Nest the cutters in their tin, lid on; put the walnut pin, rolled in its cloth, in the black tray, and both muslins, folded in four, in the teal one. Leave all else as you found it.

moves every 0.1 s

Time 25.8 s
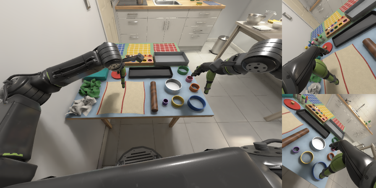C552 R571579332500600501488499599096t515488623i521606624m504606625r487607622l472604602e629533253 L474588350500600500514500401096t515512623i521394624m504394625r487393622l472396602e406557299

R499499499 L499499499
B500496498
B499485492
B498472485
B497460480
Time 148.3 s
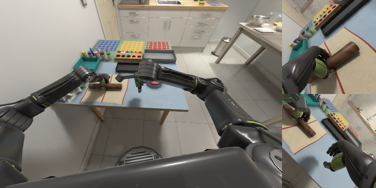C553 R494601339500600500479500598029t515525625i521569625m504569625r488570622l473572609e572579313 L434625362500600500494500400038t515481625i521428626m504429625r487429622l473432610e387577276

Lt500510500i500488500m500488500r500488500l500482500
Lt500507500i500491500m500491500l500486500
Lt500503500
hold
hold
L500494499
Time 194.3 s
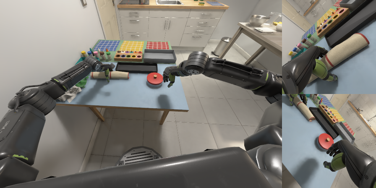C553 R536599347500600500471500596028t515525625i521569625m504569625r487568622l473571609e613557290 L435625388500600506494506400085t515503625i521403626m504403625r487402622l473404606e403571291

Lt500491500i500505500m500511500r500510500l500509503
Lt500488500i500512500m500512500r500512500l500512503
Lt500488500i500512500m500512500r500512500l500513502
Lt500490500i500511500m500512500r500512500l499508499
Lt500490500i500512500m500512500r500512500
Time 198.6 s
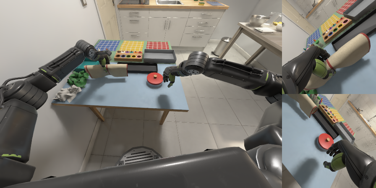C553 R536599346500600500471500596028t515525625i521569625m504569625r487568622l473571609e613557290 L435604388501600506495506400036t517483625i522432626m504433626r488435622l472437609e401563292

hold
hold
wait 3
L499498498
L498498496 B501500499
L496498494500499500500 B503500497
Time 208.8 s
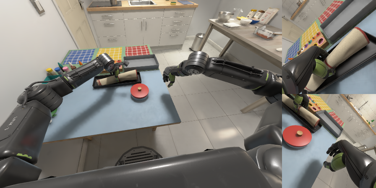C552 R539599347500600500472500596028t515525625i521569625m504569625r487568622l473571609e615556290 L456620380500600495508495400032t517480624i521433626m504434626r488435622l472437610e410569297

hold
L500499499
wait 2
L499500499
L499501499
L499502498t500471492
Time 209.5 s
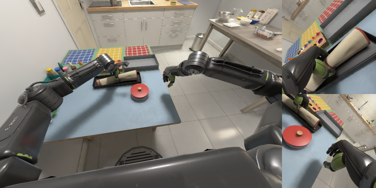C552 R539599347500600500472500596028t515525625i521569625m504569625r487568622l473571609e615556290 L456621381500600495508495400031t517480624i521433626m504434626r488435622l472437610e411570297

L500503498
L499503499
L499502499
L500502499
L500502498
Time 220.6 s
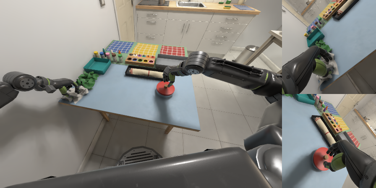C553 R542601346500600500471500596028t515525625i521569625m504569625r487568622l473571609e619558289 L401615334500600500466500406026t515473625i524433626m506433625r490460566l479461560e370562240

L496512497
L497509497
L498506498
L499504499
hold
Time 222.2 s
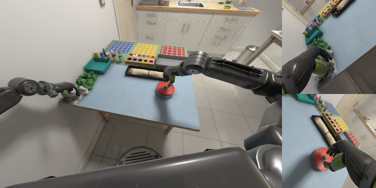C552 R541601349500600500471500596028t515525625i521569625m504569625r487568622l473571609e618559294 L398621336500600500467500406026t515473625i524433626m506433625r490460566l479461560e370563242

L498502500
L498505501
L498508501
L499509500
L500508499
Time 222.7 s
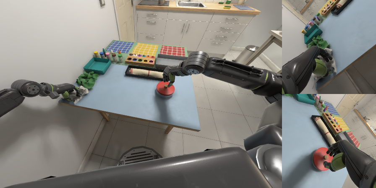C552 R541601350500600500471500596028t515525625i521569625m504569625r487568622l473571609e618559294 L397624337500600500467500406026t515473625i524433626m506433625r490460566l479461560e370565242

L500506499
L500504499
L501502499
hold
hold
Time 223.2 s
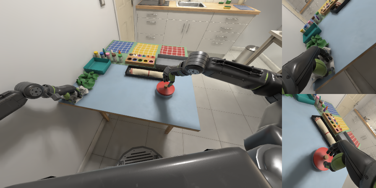C553 R542601346500600500471500596028t515525625i521569625m504569625r487568622l473571609e619558289 L398627334500600500466500406026t515473625i524433626m506433625r490460566l479461560e371565240

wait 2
L500500499
L500501499
L500502499
L501502500
L501502500
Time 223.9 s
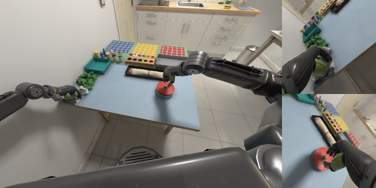C553 R542601346500600500471500596028t515525625i521569625m504569625r487568622l473571609e619558289 L398627334500600500466500406025t515474625i524434625m506433625r490460566l479461560e371565240

L500502499i500499500
hold
Lm501499500
Li500498500
hold
Lm500499501
hold
Lt500494500i500504500m500504500
Lm500505500
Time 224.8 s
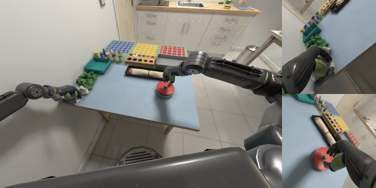C553 R542601346500600500471500596028t515525625i521569625m504569625r487568622l473571609e619558289 L398627334500600500466500406022t515472625i524434625m507435625r490460566l479461560e370565240

Li500505500
Lt500494500i500505500m500505500
Li500505500m500505500
Lt500494499i500505500m500505500
Lt500493499i500505500m500505500
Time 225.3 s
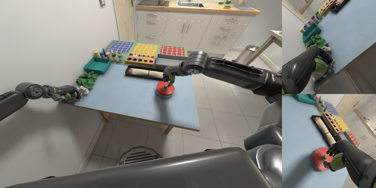C553 R542601346500600500471500596028t515525625i521569625m504569625r487568622l473571609e619558289 L398627334500600500466500406011t515467625i524441625m507442625r490460566l479461560e370565240

Lt500493499i500505500m500505500
Li500505500m500505500
Lt501495500i500506500m500505500
Lt501495500i500506500m500505500
Lt501494500i499507499m499506500
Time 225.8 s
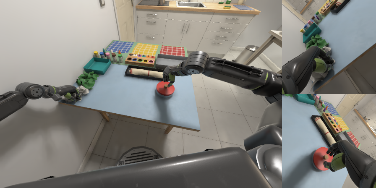C553 R542601346500600500471500596028t515525625i521569625m504569625r487568622l473571609e619558289 L398627334500600501466501406000t514462625i525447627m507448626r490460566l479461560e370565240

L500503498t501493499i499507498m499506499
Lt502483494i497510496m499507496r500500498l500500499
L500503498t504469486i495516493m499513492r500500497l500500497
Lt506459479i493520491m498516489
Lt506459479r500500497l501500497
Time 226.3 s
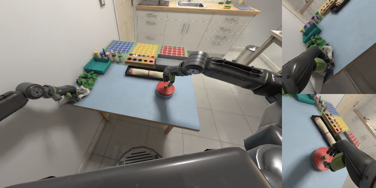C553 R542601346500600500471500596028t515525625i521569625m504569625r487568622l473571609e619558289 L398628334500600500466500406000t514454624i523456623m505453624r490460563l479461557e370565240

Lt506466481i495511494r500500497l501499497
hold
Lt505469482i495513493r500500497l500500498
Ll500500498
L501502499t505470483r500499497l500500498
Ll500499498
Lr500499498
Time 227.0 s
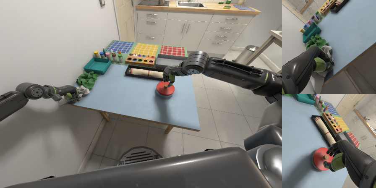C553 R542601346500600500471500596028t515525625i521569625m504569625r487568622l473571609e619558289 L398628334500600501466500406000t515452623i523455624m506453624r490459558l479460552e370565240

Lr500499498l500499499
Ll500499499
Lr500499499
Lr499498499l500499499
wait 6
L501500499
L501499499
L502496499
L502493499
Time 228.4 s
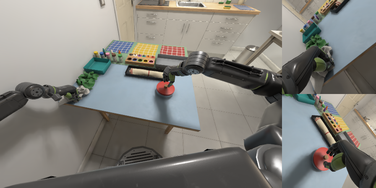C552 R541601350500600500471500596028t515525625i521569625m504569625r487568622l473571609e618559294 L398627337500600500467500406000t515452623i523455624m506452624r490457556l478458551e371566243

L502490499500501500500
L502487498
L503486499
L505486500499500499500
L507486500
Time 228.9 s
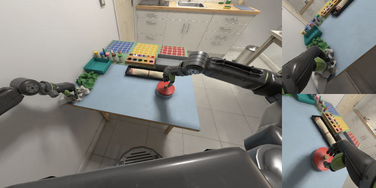C553 R542601346500600500471500596028t515525625i521569625m504569625r487568622l473571609e619558289 L400620334501600499466499406000t515452623i523455624m506452624r490457556l478458551e370564240

L509486501500500500500t501502501i500496501m501499501r500500501l501501501
L510487501r500502504l501502504
L510487501t502490496i498502499m500504498r500502505l501502504
L510488501t502488495i498505498m499506496r500500499l500499500
L509491500t502493497i499503499m499504498l500499498
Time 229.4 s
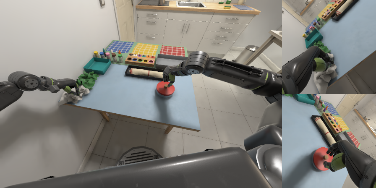C552 R541601349500600500471500596028t515525625i521569625m504569625r487568622l473571609e618559294 L404615338500600499466500406000t515453623i524451625m506450625r490459559l478460554e370563244

L507493500t502498498i500500499m499501499r500499497
L506493501t501503500i501498501m500499501r500499499l500500499
L504494500t501502499m500499500r500500502l501500501
L503496500t501501499r500501503l501501502
Lm499500500
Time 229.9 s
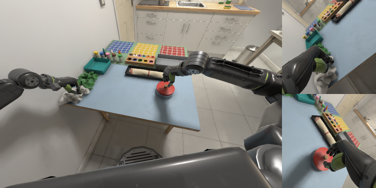C552 R541601349500600500471500596028t515525625i521569625m504569625r487568622l473571609e618559293 L407612338501600499466500406000t516455622i525449626m505450625r490458559l479459553e371563246

Ll500501502
Lr500500501
Lt500499500
Li501499501
Lt500503501i502494501m500497501r500501501l501500500
Lt500519504i502475504m500484505r500504512l502503504
Lt498540504i501462502m500462505r499493542l503503526
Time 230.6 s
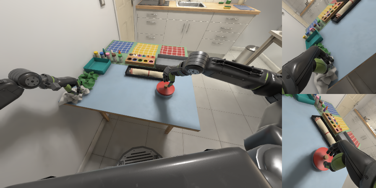C552 R541601349500600500471500596028t515525625i521569625m504569625r487568622l473571609e618559293 L407612338501600499466500406001t515460624i526443627m504445627r490461563l479461556e371563246

Lt500549500i497454498m500453501r496458559l499482549
Lt501537497i497470496m499460496r496435546l492446546
Li496484497r499447519l490437522
Lt500510497i497491497r500471501l495454499
Lt499505499m500498499r501488498l499482494
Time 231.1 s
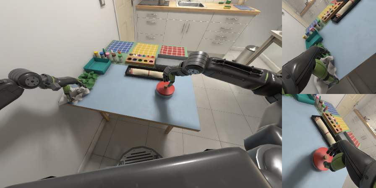C552 R541601349500600500471500596028t515525625i521569625m504569625r487568622l473571609e618559293 L407612338501600499466500406096t516510623i523398625m503394626r487400623l471404606e371563246

Lm501500499l501494497
Ll500496498
Lt500499500
Lt500496501i499505501m500504500r500504500l500501500
L500499499t500486501i499517501m500512500r500513500l501508504
L499499499t500484501m500513500r500513500
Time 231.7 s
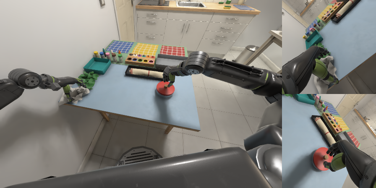C552 R541601349500600500471500596028t515525625i521569625m504569625r487568622l473571609e618559293 L407612338501600499466500406096t515510623i521397625m504396625r487396621l472398603e371563246

L499500499t500486500i500512500m500512500r500512500l500505503
L498500499500499500500t500487500i500512500m500512500r500513500l500506503
L497501499t500486500i500513500m500512500r500513500l500507503
L497501498500499500500t500486500i500512500m500512500r500512500l500510502
L496501498500499500500t500489500i500510500m500512500r500512500l500511501
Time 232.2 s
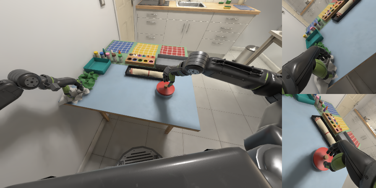C552 R541601349500600500471500596028t515525625i521569625m504569625r487568622l473571609e618559293 L405613338501600499467499405049t515484624i521423625m504418625r488420621l472411609e371563245

L495501499500499500500t500493500i500505500m500511500r500505500l500512500
L495502499500498500500t500499500i500504500m500505500r500505500l500511500
L496502499t500498500m500504500r500503500l500505500
L495502498500499500500t500497500i500503500m500501500l500504500
L495501498501498500500t500499500i500501500m500502500
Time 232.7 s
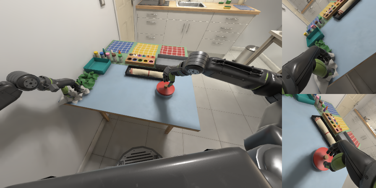C552 R541601349500600500471500596028t515525625i521569625m504569625r487568622l473571609e618559293 L402615338501600499470499405034t515478624i521430625m504429625r488428621l472425609e370563244

L495501499t501492498i500505499m500503499l500502500
L495502499500499501500t500501500i500499500m500501500
L495502499t500501500
L495502498500498500500m500499501
L495501498
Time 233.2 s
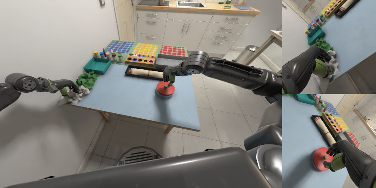C552 R541601349500600500471500596028t515525625i521569625m504569625r487568622l473571609e618559293 L399616337500600500473500404031t515476624i521430625m504430625r488429621l472427609e370563242

L496501499500499500500
L497501499500499500500
L499500499
L499500499
hold
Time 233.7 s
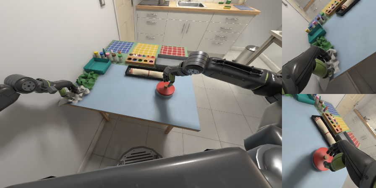C552 R541601349500600500471500596028t515525625i521569625m504569625r487568622l473571609e618559294 L397617337500600499474500403032t515476624i521430625m504430626r488429621l472427609e370563242

L500499499500499500500
hold
hold
L500500499
L500502499
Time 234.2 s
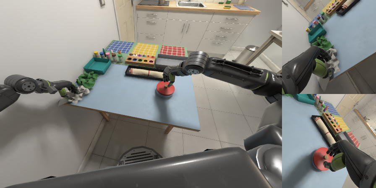C553 R542601346500600500471500596028t515525625i521569625m504569625r487568622l473571609e619558289 L398617334500600499474500403032t515476624i521430625m504430626r488429621l472427609e370563239

L501504499
L501506500
L501508500
L500509499
L500510499
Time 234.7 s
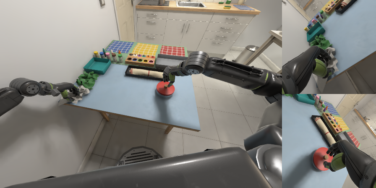C552 R541601349500600500471500596028t515525625i521569625m504569625r487568622l473571609e618559293 L397622337500600499475500403032t515476624i521430625m504430626r488429621l472427609e370564242

L500510499
L501508499
L501506499
L501504499
L500503499
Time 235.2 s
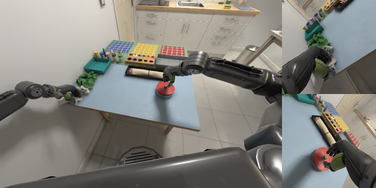C552 R541601349500600500471500596028t515525625i521569625m504569625r487568622l473571609e618559294 L397626337500600499475499403032t515476624i521430625m504430626r488429621l472427609e370566242

hold
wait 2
L501499500
L501500500
L500502499
L500503499
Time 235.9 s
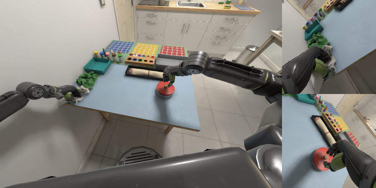C552 R541601349500600500471500596028t515525625i521569625m504569625r487568622l473571609e618559294 L397628337500600499475500403032t515476624i521430625m504430626r488429621l472427609e371566243

L500502499
L500503499
Lm500499500
hold
Li501499500m499498500
Lt500500501
Lm499498501
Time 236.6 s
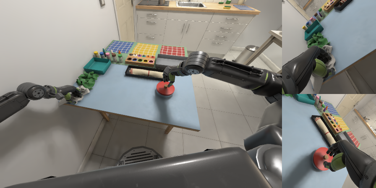C553 R542601346500600500471500596028t515525625i521569625m504569625r487568622l473571609e619558289 L398628334500600500474500403032t515477624i521430625m504430625r488429621l472427609e371566240

Li500499501m500498501
Lt500501500
Lt500494500i500504501m500504501r500505500l500505500
L500503498i500505500
Li500506500m500505500r500505500l500505500
Lt500495500i500507500m500506500r500505500l500505500
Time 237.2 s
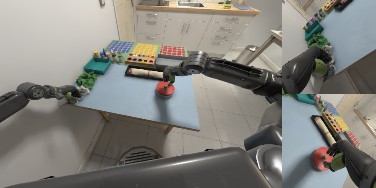C553 R542601346500600500471500596028t515525625i521569625m504569625r487568622l473571609e619558289 L398627334501600500474500403023t515471625i521434626m504434626r488434621l472432609e370566240

Lt500495500i500506500m500506500r500505500l500505500
Lt500495500i500507500m500506500r500505500l500506500
Lt500494500i500507500m500506500r500505500l500506500
Lt500494500i500507500m500506500r500505500l500506500
Lt500494499i500508499m500506499r500505500l501506500
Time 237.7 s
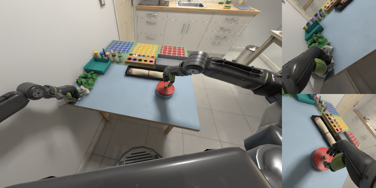C553 R542601346500600500471500596028t515525625i521569625m504569625r487568622l473571609e619558289 L398627334501600500474500403006t515464625i521443626m504443626r488442622l472440609e370566240

Lt500494500i500508499m500506500r500505500l501506500
L500503498t500494500i500507499m500506500r500505500l500506500
Lt500496499i499502499m500505500r500505500l500506500
Lt501493498i499505498m501502499r500507500l500505500
Lt502477491i498514495m501506497
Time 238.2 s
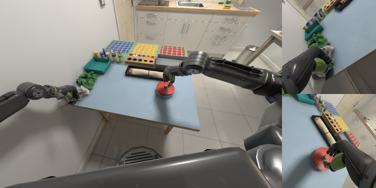C553 R542601346500600500471500596028t515525625i521569625m504569625r487568622l473571609e619558289 L398627334500600500474500403000t515462625i521447626m504449626r487450622l472449610e370566240

Lt505463481i498522490m501509494
Lt506456474i497527487m501512493
hold
Lt507457475
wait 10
L500504498
hold
L500503498
hold
hold
hold
L500502498
L501501498
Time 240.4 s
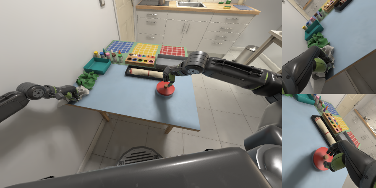C553 R542601346500600500471500596028t515525625i521569625m504569625r487568622l473571609e619558289 L398627334500600500474500403000t514460625i522448626m505449625r487453622l472451610e370566240

L501498499
L501495499
L501492499
L501489499
L503488499
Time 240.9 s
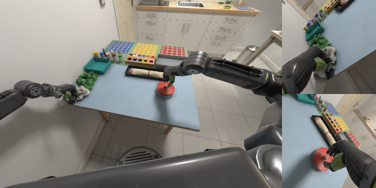C552 R541601349500600500471500596028t515525625i521569625m504569625r487568622l473571609e618559294 L398625337500600500475500403000t514459625i522448626m505449625r487453622l472451610e370566242

L504487499
L504487500
L506487500
L508488501
L509489501
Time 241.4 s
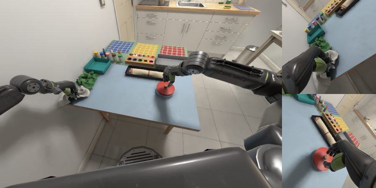C553 R542601346500600500471500596028t515525625i521569625m504569625r487568622l473571609e619558289 L401618335500600499474500403000t514459625i522448626m505449625r487453622l472451610e370564240

L510490501
L510490500
L509491500
L508492501
L506493501
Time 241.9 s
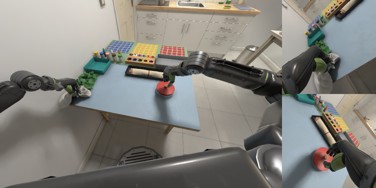C553 R542601346500600500471500596028t515525625i521569625m504569625r487568622l473571609e619558289 L406614335500600499474500403000t514459625i522448626m505449625r487453622l472451610e371564242

L505494500
L504495499
hold
L501498499
hold
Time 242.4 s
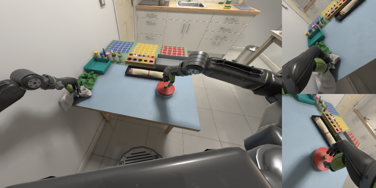C552 R541601349500600500471500596028t515525625i521569625m504569625r487568622l473571609e618559294 L407613338501600499475500403000t514459625i522448626m505449625r487453622l472451610e371564246

hold
hold
hold
L500499500500500501500
Rt500494500i500505500m500506500r500506500l500505500
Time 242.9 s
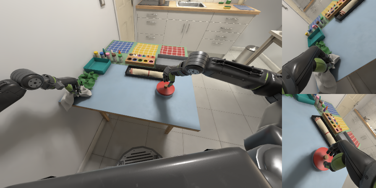C552 R541601349500600500471500596028t515525625i521569625m504569625r487568622l473571609e618559294 L406613339500600499475499403000t514459625i522448626m505449625r487453622l472451610e371564246

R500499499t500484500i500515500m500516500r500516500l500514500 L502497499501500500500
R499499499501499500500r500513500 L503495499
R498498498i500510500r500510500 L505492499501500500500
R498498498501498501500l500504499 L507489499502500500500
R497497498502497502500 L510487500503501499500
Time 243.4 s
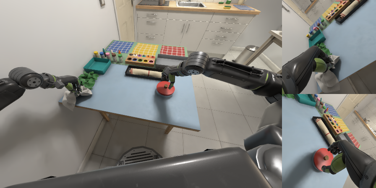C552 R541601349500600501469499595059t515510625i521584626m504584626r487584622l473585609e619559293 L409610339500600501475501403000t514459625i522448626m505449625r487453622l472451610e371564246

R496497498502497502500 L511484500503501499500
R495497498503497501500 L513480500503500499500
R494497498503497501500 L515478501504500499500
R493497498503496502500 L516477500504501499500
R493497498503496502500 L516477500504501499500
